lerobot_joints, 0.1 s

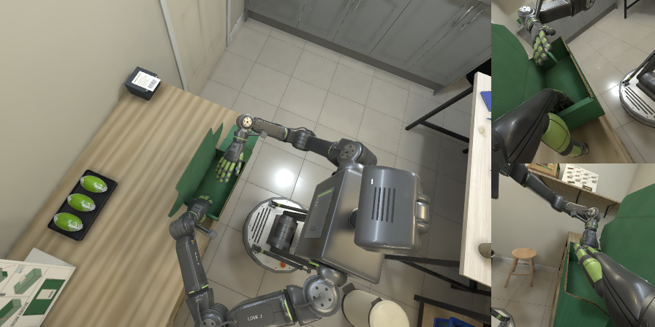R joints 28 25 -18 90 96 -89 -44, 416 -92 912, -32 48 -82, 23 88 42, 28, tips 53 105 74, 27 143 97, 4 153 102, -18 144 98, -40 123 85. L joints 71 41 -81 89 -80 65 135, 470 126 882, -7 10 -99, -5 99 10, 77, tips 15 0 124, 20 -93 125, 4 -92 126, -12 -92 122, -27 -90 109. Torso joints 433. Base. Camera 348 190 1885, 5 -32 -94, -92 -39 9
{"right_j1.pos": 27.6, "right_j2.pos": 25.2, "right_j3.pos": -17.6, "right_j4.pos": 89.9, "right_j5.pos": 96.5, "right_j6.pos": -89.1, "right_j7.pos": -43.6, "right_grip.pos": 30, "right_thumb_x.pos": 53.0, "right_thumb_y.pos": 104.9, "right_thumb_z.pos": 74.3, "right_index_x.pos": 26.7, "right_index_y.pos": 143.2, "right_index_z.pos": 97.1, "right_middle_x.pos": 4.4, "right_middle_y.pos": 153.2, "right_middle_z.pos": 102.0, "right_ring_x.pos": -17.9, "right_ring_y.pos": 144.4, "right_ring_z.pos": 97.6, "right_little_x.pos": -39.7, "right_little_y.pos": 122.5, "right_little_z.pos": 85.1, "left_j1.pos": 71.0, "left_j2.pos": 41.3, "left_j3.pos": -81.3, "left_j4.pos": 89.2, "left_j5.pos": -79.7, "left_j6.pos": 64.8, "left_j7.pos": 135.1, "left_grip.pos": 80, "left_thumb_x.pos": 15.0, "left_thumb_y.pos": -0.3, "left_thumb_z.pos": 124.5, "left_index_x.pos": 20.3, "left_index_y.pos": -92.8, "left_index_z.pos": 125.3, "left_middle_x.pos": 4.1, "left_middle_y.pos": -92.0, "left_middle_z.pos": 125.5, "left_ring_x.pos": -12.4, "left_ring_y.pos": -91.6, "left_ring_z.pos": 121.7, "left_little_x.pos": -26.9, "left_little_y.pos": -90.0, "left_little_z.pos": 108.8, "t1.pos": 433.4, "forward.pos": 0.0, "left.pos": 0.0, "turn_left.pos": 0.0}

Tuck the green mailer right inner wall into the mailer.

{"right_j1.pos": 23.7, "right_j2.pos": 28.5, "right_j3.pos": -13.0, "right_j4.pos": 97.7, "right_j5.pos": 97.3, "right_j6.pos": -86.6, "right_j7.pos": -42.6, "right_grip.pos": 30, "right_thumb_x.pos": 54.8, "right_thumb_y.pos": 104.0, "right_thumb_z.pos": 74.3, "right_index_x.pos": 26.9, "right_index_y.pos": 143.4, "right_index_z.pos": 96.7, "right_middle_x.pos": 5.1, "right_middle_y.pos": 153.9, "right_middle_z.pos": 101.4, "right_ring_x.pos": -17.4, "right_ring_y.pos": 144.9, "right_ring_z.pos": 97.6, "right_little_x.pos": -39.7, "right_little_y.pos": 122.6, "right_little_z.pos": 85.1, "left_j1.pos": 72.6, "left_j2.pos": 40.6, "left_j3.pos": -82.7, "left_j4.pos": 90.4, "left_j5.pos": -82.5, "left_j6.pos": 65.9, "left_j7.pos": 137.4, "left_grip.pos": 80, "left_thumb_x.pos": 15.0, "left_thumb_y.pos": -0.4, "left_thumb_z.pos": 124.6, "left_index_x.pos": 20.3, "left_index_y.pos": -92.9, "left_index_z.pos": 125.2, "left_middle_x.pos": 4.3, "left_middle_y.pos": -92.6, "left_middle_z.pos": 125.5, "left_ring_x.pos": -12.4, "left_ring_y.pos": -93.1, "left_ring_z.pos": 121.5, "left_little_x.pos": -27.6, "left_little_y.pos": -93.2, "left_little_z.pos": 107.5, "t1.pos": 433.4, "forward.pos": -0.1, "left.pos": -0.1, "turn_left.pos": 0.0}
